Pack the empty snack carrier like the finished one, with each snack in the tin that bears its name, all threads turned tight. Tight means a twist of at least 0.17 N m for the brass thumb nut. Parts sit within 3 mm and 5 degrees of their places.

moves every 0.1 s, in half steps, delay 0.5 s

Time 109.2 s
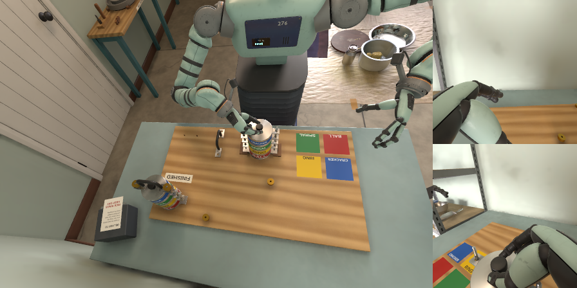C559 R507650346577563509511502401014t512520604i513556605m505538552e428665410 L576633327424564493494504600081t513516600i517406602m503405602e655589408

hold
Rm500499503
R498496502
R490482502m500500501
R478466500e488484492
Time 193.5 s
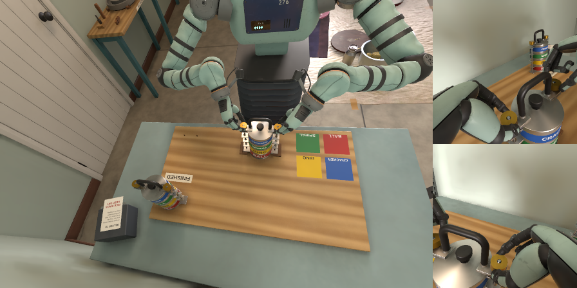C559 R494650349553583480463501407007t510526603i518555605m506536557e420645416 L522650344452583529551499586008t513474604i515444605m505463557e623635375

R496498496500390502500t500499500i501502500m500500501 L504498514500394500500t500501500i499497500e506532524
R494496492500382500500t499498500i501502500 L500498512500386500500t500503500i499497500e464548507
R494494488500388498500t500498500 L498498508498388500500e424554493
R498492488500398496500t500497500i500501500e501466464 L498496508498396502500t500502500e390562492
R502492492498418496500t501497500i497501500m500500503 L498494508498416500500t500503500m500500502e386560502
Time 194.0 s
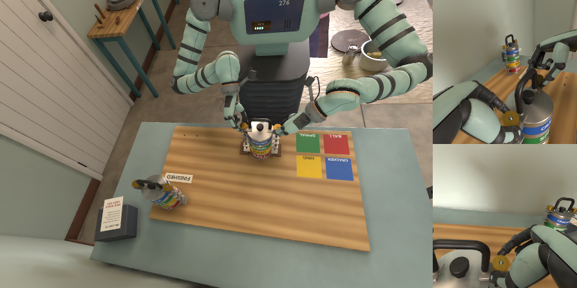C559 R494650349549582471448501415011t511523604i517556605m506536556e432652413 L523650343457582537563499577011t513477604i513443605m505463557e622631372

R504492498498456496500t501497501 L498494506498456498500t500503500i501500500
Lm500499503
Ri499501500 Lm500500502
Rt501499500i498502500m500500502 Lt500501500m500500502
hold
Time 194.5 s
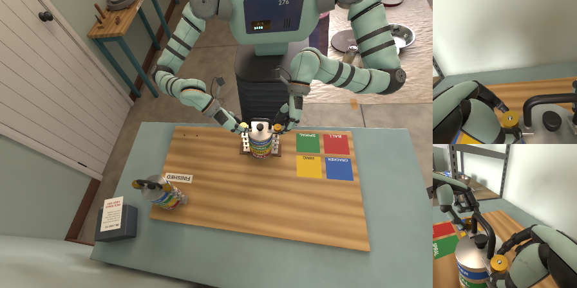C559 R494650348550582526545501411014t511521603i518558605m505536557e417638413 L522649344445581483469499595015t513479604i512439605m505463557e610644375

Ri498501500 Lm500500502
hold
Rt501501500i499500500m500500501 L502498502t500499500i500501500e496512508
Rt500504500i499496500 Lt500496500i500504500e492516512
Le494512510
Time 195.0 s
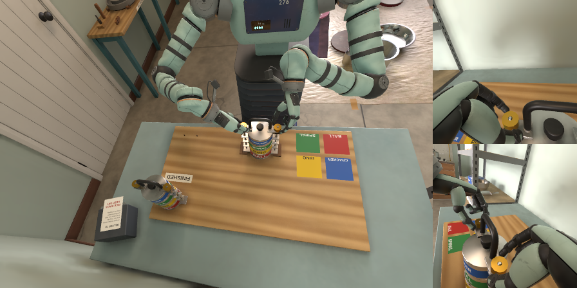C559 R494649348548582531555500417018t512518604i515560605m505536561e419637410 L522649344448582476458500591018t513482604i513439605m505463561e600649376

R500498502500502500500t500504500i500496500 L500498502498502500500t500496500i500504500e496510508
R500498502500504500500t500504500i500496500 L500498502498504500500t500497500i500504500e500508508
R500498504500516500500t500501500i500498500 L502496502500516500500
R500498506500534500500t501511497i502488497m500500498 L502496500500532500500t501489497i502513496m500500498
R500500508500560502500t502521493i503480492m500500497e483512532 L504500498500560500500t501485495i502517494m500500497
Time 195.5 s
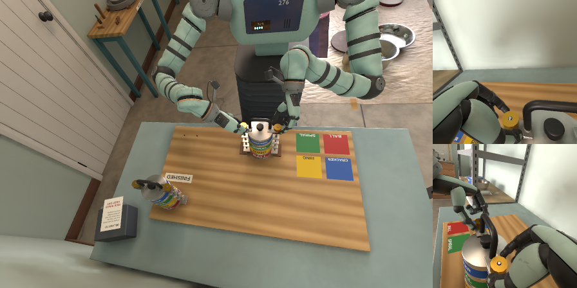C559 R494649348548582531555500416016t513520604i513559605m505536562e419637410 L522649344448582476458500591015t513480604i513441605m505463562e599651377

R502500510500586502500t503524491i504476490e491520532 L504500496502588500500t501485495
R504498512500602502500m500500497e514534516 L504498494502606500500t500483494i502517494m500500497
R504498512500610500500t503524491i504477490m500500497e546546489 L502496492500612502500t500482494i503519493e554446495
R506498510498604498500e575552469 L502494490500602504500t501480492i504521491m500500497e512462484
R506496508498590500500t503520493i502480492m500500498e605566466 L500494490500588504500t501481493i503519492e481474472
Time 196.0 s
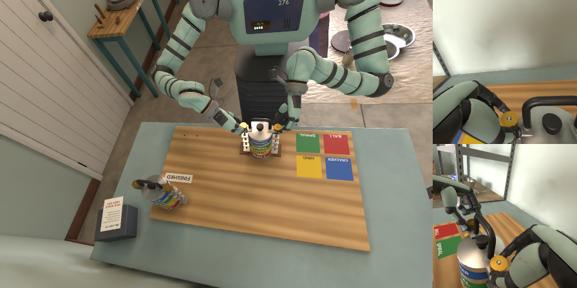C559 R494649348552582525543500410011t513522604i513555605m506536562e417638413 L522649344445582483470500595011t513477604i513444605m505463562e605649377

R506494504498558502500t502508498i499490497m500500501e592554480 L500494494500556504500t500492498i500508498m500500499
R504496504498518502500t501499500i499500500 L500492500500518502500t500501500i497499500m500500502
R500500502502466502500t501498500i500501500e456480513 L502496506500466498500t500501500i499499500m500500502
R496500498502416502500t501498500i501501499 L504498510500418498500t500501500i499498500e528512523
R496498496502392502500t500497500i500501499 L504498514500396498500t500502500i499498500e506532522
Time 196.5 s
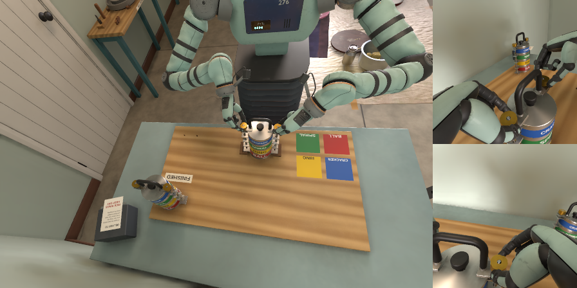C559 R494649349549582469446501416008t511525603i516554605m506536557e425648414 L522650344458582538566499575008t514475603i516446605m505463557e622634374

R496496494500386500500t500497500i500502500 L500496512500388500500e464546507
R498494490500390496500t500497500e470456491 L500496508498390502500e424554493
R498492488500398496500e503470464 L500496508498396502500e392562494
R502490492498418496500t501503501i499498500m500500504 L498496508498416500500t499497501i500499500m500500504e384564504
R502492498498458496500t501503501i499496500 L498494506496458498500t499496499i500505499e426542511
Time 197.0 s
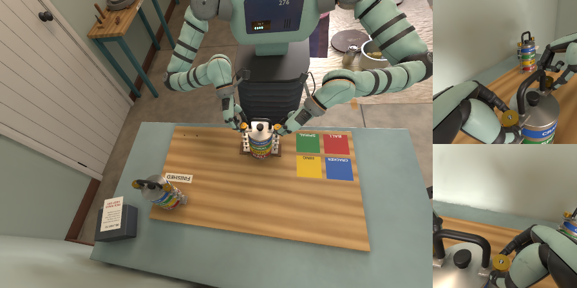C559 R494650349553583483468501405012t512523603i514558605m506536558e425649415 L523650344450583527546499589012t514477604i513442605m505463558e623633374

Lt499500500i500501500
Rt501500500i499500500 L502498504i500504500e488512510
R504496504500508500500t501509498i501492498m500500499 L502498502500508498500i500499500e504504506
R502498504500524500500t502518494i503482494m500500497 L502498500500524498500t500490498i501509498m500500499
R500498504500546502500t503525490i504476490 L502500498502546500500t502480494i503518494m500500497
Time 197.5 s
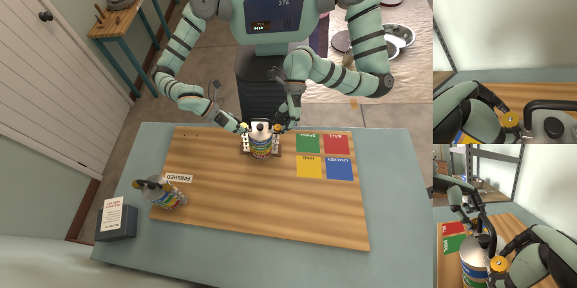C559 R494649348548582530553500415014t512521604i513558605m506536560e418637411 L522649344446581477460499592013t513478604i513440605m505463560e604648376

R500500508502576502500m500500497e483512534 L502500496502576500500t503475491i504524491
R502500512500596502500t503525490i503477490m500500497e499526528 L502498494502598500500t502477491m500500497
R504498512500606500500t503524491e528540503 L502498494500610500500i501524490m500500497
R504498510498608498500t504524491m500500497e562552477 L498496492500608502500t504478492e532452489
R506500508498600500500i504477491e591560462 L496494490500598504500t505480492i495524489m500500497e494470478
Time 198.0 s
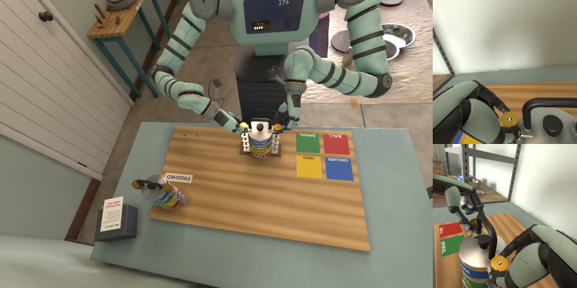C559 R494649348551582524543500410009t513524604i514555605m506536560e418637412 L522649344445582483471500596009t513475604i513444605m505463561e603649377

R506496506498576500500t503515496i503486496m500500499e605564470 L494492492498576506500t504487496i494518493m500500499
R504496504498538502500t500503499i500498499m500500501 L496492498498538504500t500497499i499502499m500500501
R502498504500492502500t500499500i499500500e504508506 L500496504500490500500t500499499i505499500
R500500500502436502500t500498500i499501500e433470527 L502498510500436498500t499500499i504498500
R496500496502398502500t500497500i499501500m500500501 L502500514500400498500e521522526
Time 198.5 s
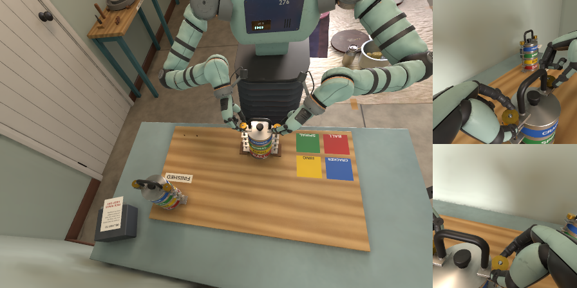C559 R494649349551582474453501412009t512524604i513554604m506536556e422645415 L523650344456583535559498580006t511473603i523445605m505463557e623633374

R494496494500386500500t500497500i499501499 L500498514500388500500i502499500e482546514
R496496492500388498500t500497500i499502499 L498496510498388502500t501505501i499497501m500500502e440554497
R498494488500394496500e489462472 L498496506498394502500t501505501i497497501e404558490
R500492490500406496500t500497500m500500501e515472454 L498496506498404500500i496498500
R502492496498440496500i500500501m500500503 L500496506498440498500t500503501i495499500m500500502
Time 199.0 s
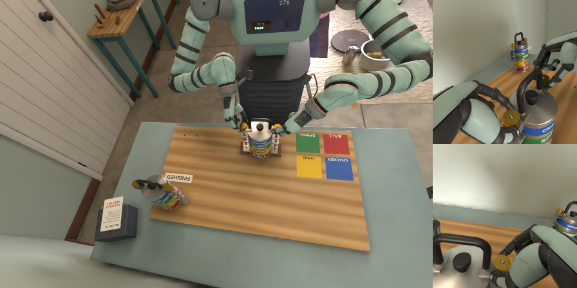C559 R495650349551583478460501409011t512523604i514558605m506536557e429651414 L523650343453583531553499585010t511475603i522443605m505463557e624630373

R502494502498478498500t501498501i500500501m500500503 L500494506498478498500i495500499m500500503
Rm500500503 L500496506t500502501i496500500
Ri500501500 Lt501501500i497500500
Rm500500502 Lt501501500i497500500
hold
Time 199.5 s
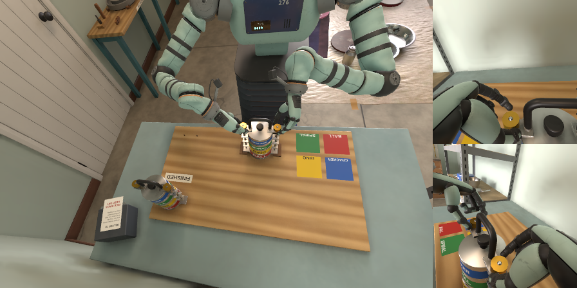C559 R494649348549582530551500414016t511519604i513560604m506536558e418638412 L522649344446581479462499592016t512480604i519439606m505463559e606645374

R500498500500502500500 L502498500500510498500e516494498
R500498502500504500500 L502498500500532500500e542486501
R500496504500506500500 L502498500500538500500
R502496502 L504496500498522500500
R502498502500502502500
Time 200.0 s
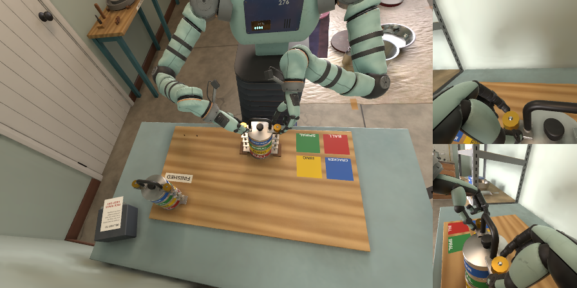C559 R494649348548582531555500417018t512518605i513561605m506536562e419637410 L522649344448582476457500590018t512482604i513439606m505463562e601648375

R500498502500502500500 L500498502500502500500
R500498502500502500500t500506500i500495500 L500498502500502500500t500495500i500506500
R500498502500502500500 L500496502500502500500
R500496502500502500500t500506500i500495500 L500496502500502500500t500495500i500506500
R502496502500502500500t500500499i500495500 Lt500495500i500501500
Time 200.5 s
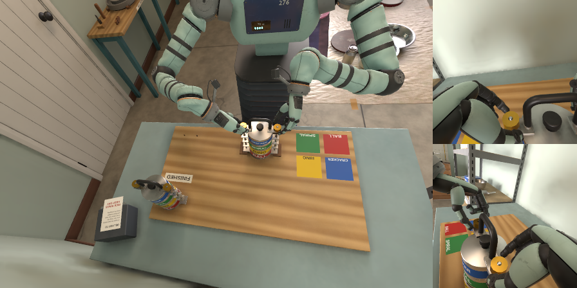C559 R494649348549582530552500415018t512518605i513561605m506536562e419638411 L522649344444582486477501597018t513482605i513439606m505463562e609645375

R502498502500502500500i500495500 L502498504500502500500t500498500i500505499
Rt501505499i501497499 Lt501492498i502511497m500500499
Rt501512498i501492498m500500498 L500498502500498500500t501487496i502517495m500500497
Rt502518495i502487495m500500497 Lt501485495i503518494
Rt501518495i502486495 Lt501484495i503518494m500500497
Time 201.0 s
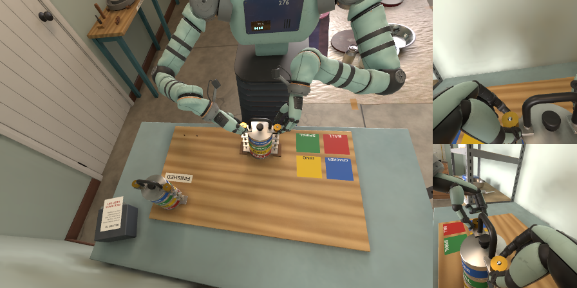C559 R494649348549582529551500414012t512522605i513556605m506536562e419638411 L522649344444582487478500598012t513478605i513443606m505463562e610644375

Ri503485495m500500497 Lt500487496i502515495m500500497
Rm500500497 Lt500492498i500510497
L502496502t500494499i500509498m500500497
Rm500500497
R502494504 L504494504m500500498
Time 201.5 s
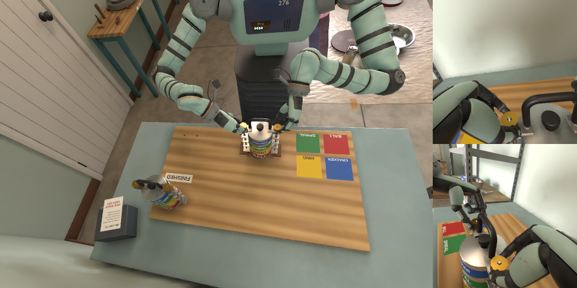C559 R494649348549582529550500413009t513524604i513554605m506536560e418638411 L522650344444582487478500598009t513476604i513445605m505463559e609644375

Lm500500498
Rt502516495m500500498
hold
hold
R500496504500506500500t503519494i502481493m500501499 L502496502500508500500t501490497i502509497m500499500
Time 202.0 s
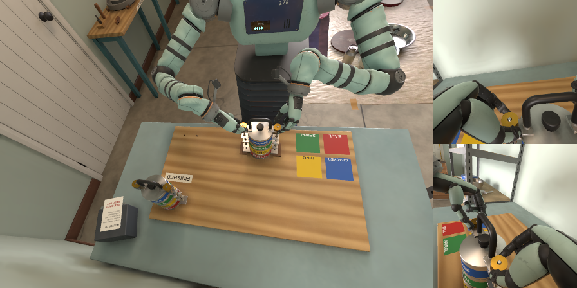C559 R494649348549582529550500413009t512524604i514555605m506536556e419638411 L522649344444582487478500598011t513477605i513445606m505463555e609644375

R500496504500516500500t503525490i503476489 L502496502500518500500t501487496i502512496
R500496506498524500500t504526490i504475489 L502496502500524502500t501485496i502514496m500499499
R500494506498530500500 L502496500500530502500t500483495i502517495
R500494506500534500500i503474489 L502494498500536500500t501481494i503519493
R500496506500536500500i505475489 L504496498500536500500t501479492i504522491
R500496504500524500500 L504496500500524500500t501476491i504524490
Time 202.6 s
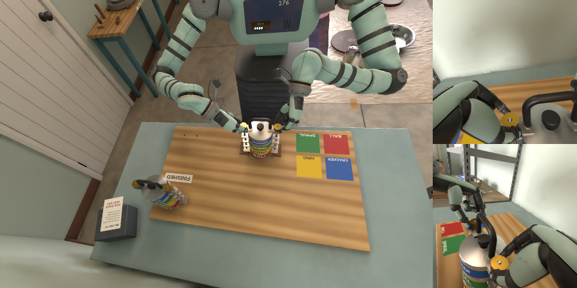C559 R494649348551582527547500412009t512524604i513555605m506537553e418638412 L522649344444582490483500598011t513477605i513445605m505463554e611644375

Lt501474489i504526488
L502494502
hold
R500496502500504500500 L502494502498502500500t503475490
R500496504500524500500e506512506 L504496500500520500500
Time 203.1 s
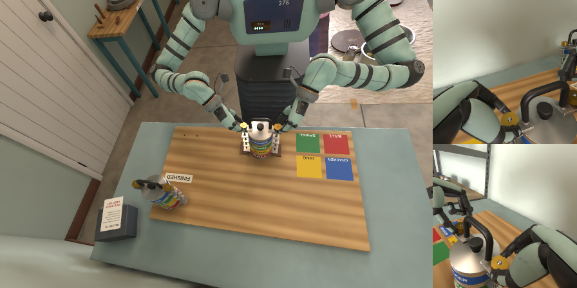C559 R494649349556582511519500402008t512525604i513554605m506537553e416639416 L522650344443582507512500599009t514476604i514446605m505462553e619639376

R500496508500546502500 L504496498500542500500
R502498510500564502500 L502496496500558500500
R504498510500576500500e540534487 L502496496500566500500
R504498508500584500500e565546473 L500496494500572502500
R504496508498582500500e587552464 L500494494500572502500
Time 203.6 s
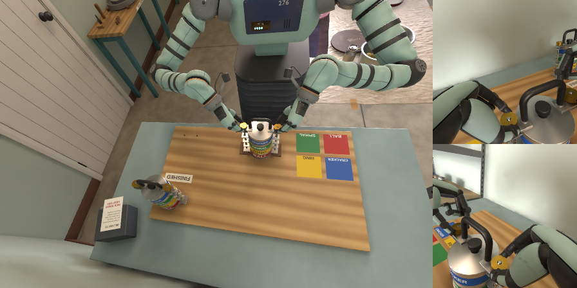C559 R494649348557582508514500401009t512525604i513554605m506537553e416639417 L522650344444582509516500599008t513475604i515446605m505462553e620638376

R504494506498552502500e564536475 L502494496500546502500
R502496504500518502500
L502492502498504500500
hold
L502494502
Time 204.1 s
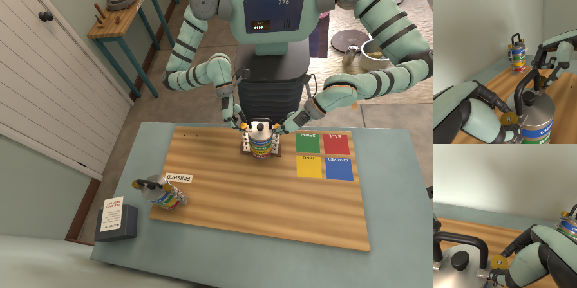C559 R494649349549582471449500414008t512525604i513554605m506537553e424647415 L522650344459582539569500573008t514475604i515447605m505462553e623630373

Rt504523491i504477491 L502494500t502476490i503525489
Rt502511497i502489497 Lt502479492i502522491
Rt499500500i499500500 Lt501481493i502520492
R502496504500498500500t499499500i497501500 Lt501482494i503518493
R502496502500496500500t500498500i499501500 Lt501483494
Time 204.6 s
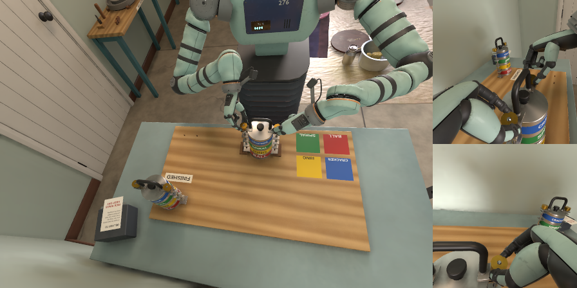C559 R494649349544582463436500423008t512525604i513554605m506537553e433652412 L522650344464582544578501562008t514475604i515446605m505462553e621629371

R500498500500470500500t500498500i500501500 Li503518494
R498500498502432500500t500496500i500503499 Lt501484495i503517494
R496498496502408500500t500494500i500505499m500499504
R496494494500402498500i500505499m500500505
R498492492498404498500t500497500i500503500m499500506e468458501 Lt501484495
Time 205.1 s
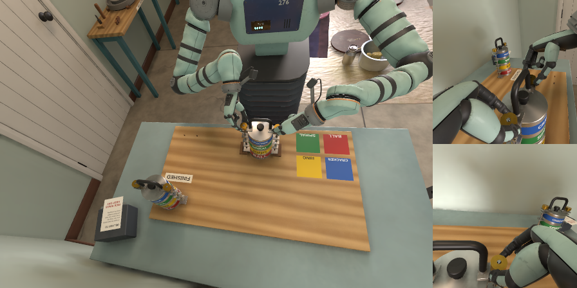C559 R494649349544582464437500422011t512523605i513557606m506537553e432652412 L522649343464582544578501562009t514476604i513446605m505462553e621629371

R502492492498406498500i500499501m499500505e496470478
R504492494498434496500m500500504e505482474
Rt500502500i500499500m500500503
Rt500506500i500495500
R500496504i500494500
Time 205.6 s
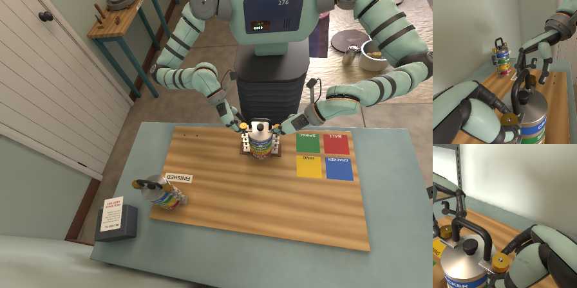C559 R494650349556583498494501400019t512518605i513562605m506537556e416639417 L522649343464582544578501562009t514476604i513446605m505462553e621629371

R500498504500502500500t500503499i500496499
Rt501508498i501491498m500500499
Rt502513497i502486496m500500497
Rt501514496i502484495 L504496500500498500500t500486495i502515495
Rt501514496i502484495m500500497 Lt500494498i501507498
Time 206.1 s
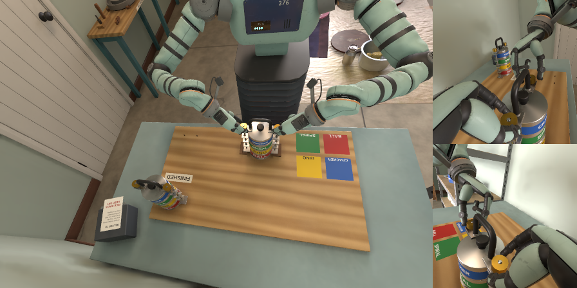C559 R494649348552582523540500408016t512520605i513560606m505537562e415635413 L522649343464582544578501562009t514476604i513446605m505462553e621629371

Rm500500497 Lt500501500i500499500
Rt501511497i502487497 Lt500501500
Rt501506499i501492499m500500497 L504496502500498500500t500501500i500499500
Rt500505499i500493499 L504498504500468498500t500502500i500499500
R500496502500498500500t500504499i500494498m500500498 L506498506500430498500t500504500i500497500e526506519
Rt500503499i500496499m500501499 L506498512500410500500t500505500i500495499m500501504
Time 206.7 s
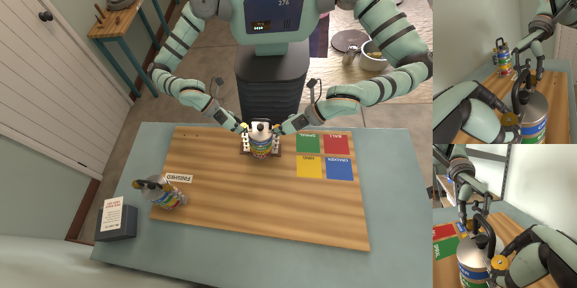C559 R494649348553582522539500408010t513524604i513557605m505537559e415635414 L522649343463582544578501563010t513477604i513445605m505462553e621629371

L502496514500404500500t499503500m500502506
Rm500500501 L498496512500402500500i500498500m500502506e448548497
L498496508500402502500m500500505e416558490
Rt501504499i501495499 L498494506498432502500m500500504e428542491
R500496502500502500500 L498494504498472500500t500499500i500501500
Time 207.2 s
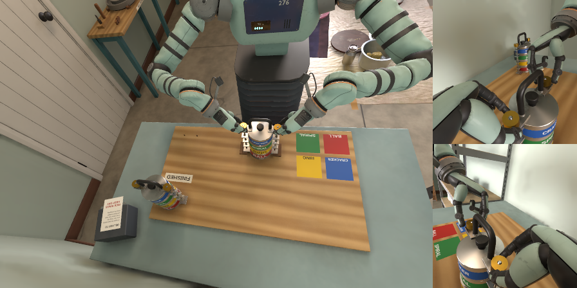C559 R494649348553582523540500408011t512523604i513557605m505537555e415635414 L523650343452583529551500586016t514480604i513442606m505462553e625630373

R502496502i501494499 Lt500495500i500505500m500500502
Rt501505499 L502500502500502498500
Lt500496500i500505500
Lt500496500i500506500
Rt500505499 L500496504500502500500t500496500i500506500
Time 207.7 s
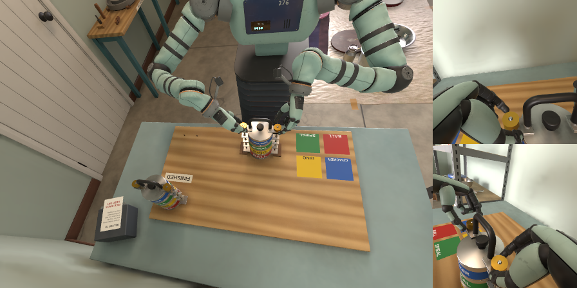C559 R493649348553582523540500408012t513523604i513557605m505537556e415635413 L522649344443581487478500597019t513482604i513439605m505464561e612641373

Lt500501500i500502499
R502496502500498500500 L500498502500500500500t500495499i501508498m500500499
Ri500495499 Lt501488496i502514495m500500497
Rt501505499i500496499 Lt502484495i503517494
L500496504t501485495m500500497
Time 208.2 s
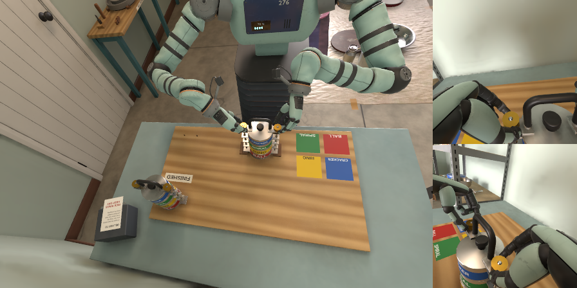C559 R494649348553582522539500408011t513523604i513557605m505537556e415635414 L522649344444582487478500598011t513477604i513444606m506464562e611641373

Rt501504499m500500501 Lt501484495i503517494m500500497
L500496502498506500500t502476491i504525490
L500496502498514500500t502475490i504526489m500500497
Rt501505499 L502496502500522500500
Rt501506499i501495499 L502496500502528500500m500500497
L502496500500534500500i504526488
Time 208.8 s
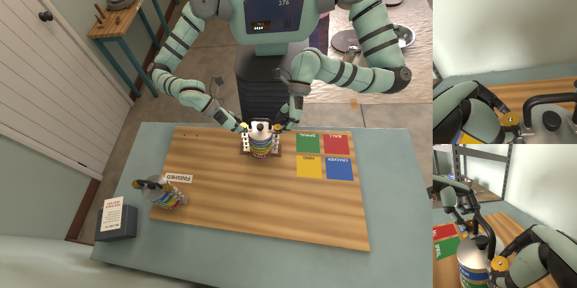C559 R494649348553582523540500408012t512523604i513556605m505537556e415635413 L522649344444582488478500598009t513476604i513446605m506464559e611641373

L500496500500540500500m500500498
Rm500500499 L500496500500530502500
hold
Lm500499499
hold
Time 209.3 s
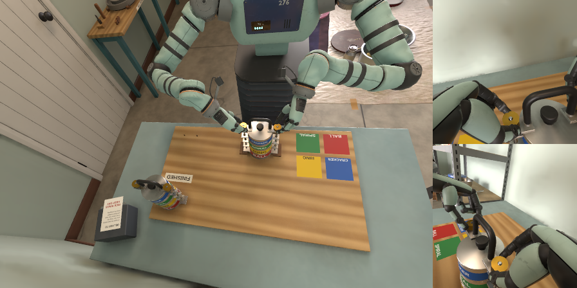C559 R494649348553582523540500408012t512522604i513556605m505537556e415635413 L522649344443582498497500600008t513475604i514446605m506464555e616638374

Rt501505499i500496499m500500501
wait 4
L500496502500524498500
L498498500500548498500
L498498498500558500500
L500496496500558502500
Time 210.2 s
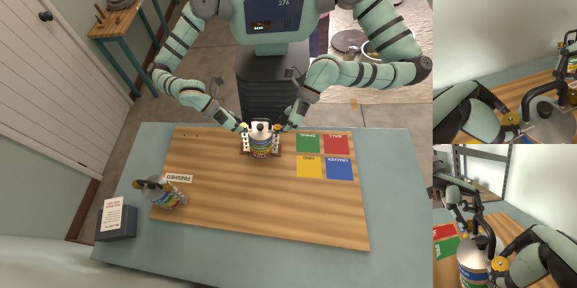C559 R494649348553582523540500408012t512523604i513556605m505537556e415635413 L522649344443582507513500599009t513476604i513446605m506463553e622636375

L500496498500536502500
L500496500498512500500
hold
L500496504500502500500
hold
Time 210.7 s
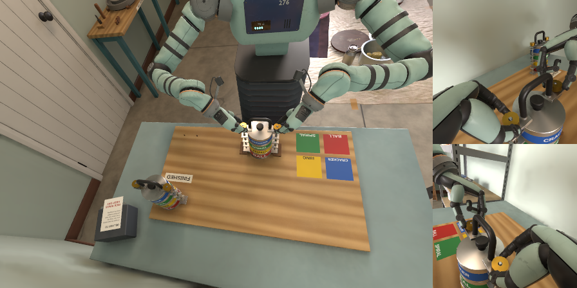C559 R494649348552582523540500408011t512523604i513556605m505537556e415635413 L522649344449582527546500589009t514476604i513446605m506463553e625631374

hold
L500496502500516500500
L498496500500532500500
L498496500500538500500
L498494500500540500500t499475490
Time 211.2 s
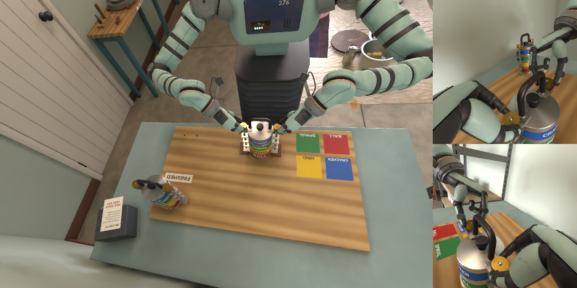C559 R494649348553582523540500408012t513522604i513556605m505537556e415635413 L522649343452582532556500583009t514476604i513446605m506463553e625628373

L498494502500526500500
hold
hold
hold
L502496502t499478491i504522491
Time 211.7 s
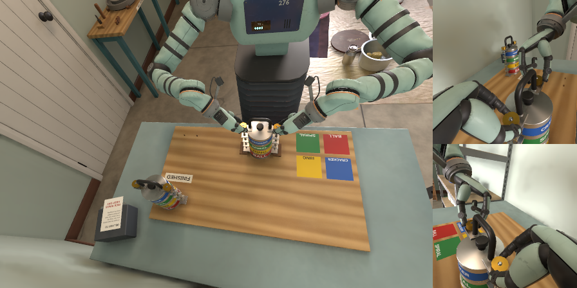C559 R494649348553582523540500408012t513522604i513556605m505537556e415635413 L522649343461582542573500568009t515476604i513446605m506463553e624627371

L502496502500500500500t500490497i502510497
L500496502500498500500t500501500i500499500
L500496504500492500500t500501500
L504498506500456498500t500501500i500498500
L506500510500418496500t500501500i500498500e526506519
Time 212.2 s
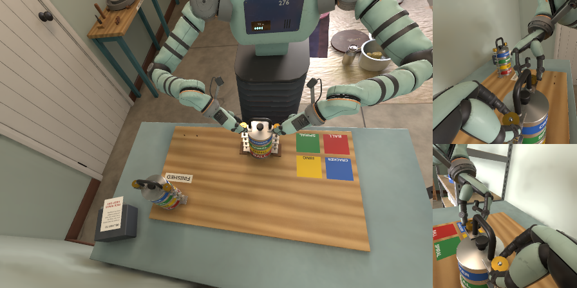C559 R494649348553582523540500408012t513522604i513556605m505537556e415635413 L522649343464582545578500563009t514476604i513446605m506463553e622627370

L504498514500402500500t500505500i500496500
L500498512500396502500t499505500i500495500m500501504
L500498510500394500500i500495500m500500505
L498494508498402500500t499501500m500499506
L496492504496440500500i500501500m500500505e424546493
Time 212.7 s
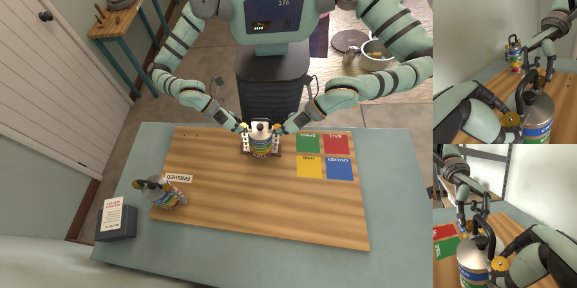C559 R494649348553582523540500408012t513522604i513556605m505537556e415635413 L522650343455582535560499580013t514478604i513444605m506463553e624626371

Lt499496500i500503500m499501505e466530505
Rt499505499i501495499 Lt500495500i500509500
L504498502t500495500i500505500
L502498502500502500500t500496500i500506500
Lt500496500i500505500
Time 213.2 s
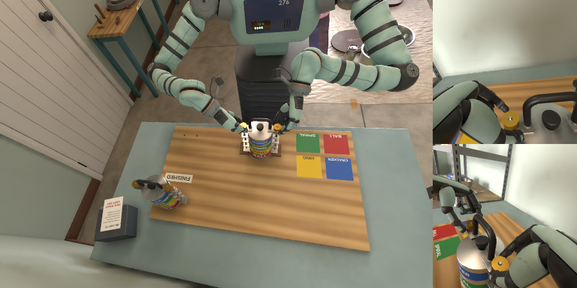C559 R494649348553582523540500408011t513523604i513556605m505537556e415635413 L522649344444581485474499597020t513483604i513437605m506463558e613637371

R500498502 Lt500496499i501506499
R500498502500498502500 Lt501490497i502511496m500500498
Lt501484495i502516494m501500497
R500496502500500500500
Lt501484495i502515495m500500497
